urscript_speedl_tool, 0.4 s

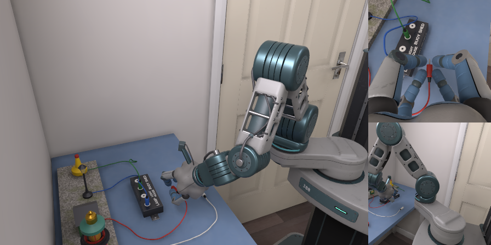R -20 620 715, -45 69 56, 86 51 6, 20, tips 0 -20 156, 20 0 156, 0 19 156, -20 0 157. Camera 699, 1 48 87, 100 -1 0

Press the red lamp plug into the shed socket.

speedl(in_tool([-0.069, -0.074, 0.020, 0.53, -0.41, -0.62]), a=5)
rq_move(225)
set_thumb([0.000, 0.000, 0.000])
set_index([0.000, 0.000, 0.000])
set_middle([0.000, 0.000, 0.000])
set_ring([0.000, 0.000, 0.000])
